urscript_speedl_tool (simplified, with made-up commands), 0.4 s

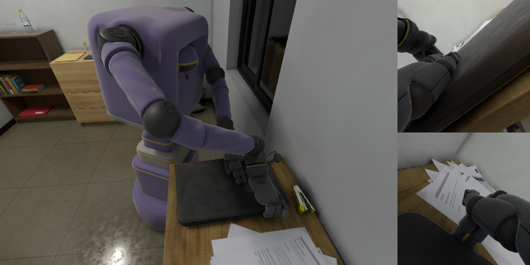R 194 551 315, 9 97 -23, 9 -23 -97, 0, tips 44 84 67, 26 41 107, 7 41 107. L 114 595 493, 9 90 -43, -20 44 88, 24, tips 46 -90 63, 26 -130 85, 7 -130 85. Camera 569, -2 61 79, 100 3 0

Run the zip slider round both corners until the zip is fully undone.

right: speedl(in_tool([0.011, 0.000, 0.004, -0.02, 0.02, -0.03]), a=5)
right: rq_move(255)
right: set_thumb([0.000, 0.000, 0.000])
right: set_index([0.000, 0.000, 0.000])
right: set_middle([0.000, 0.000, 0.000])
left: speedl(in_tool([0.000, 0.000, 0.000, 0.00, 0.00, 0.00]), a=5)
left: rq_move(225)
left: set_thumb([0.000, 0.000, 0.000])
left: set_index([0.000, 0.000, 0.000])
left: set_middle([0.000, 0.000, 0.000])
